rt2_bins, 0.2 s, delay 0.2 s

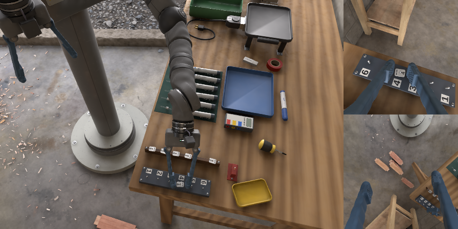R 354 -217 315, 0 0 -100, 6 100 0, 124. L 748 -101 36, 50 -48 -72, -70 -72 0, 27. Camera 925 -314 803, -41 39 -83, 67 74 1

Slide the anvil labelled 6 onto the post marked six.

0 153 142 109 141 125 79 56 123 139 146 129 134 137 200
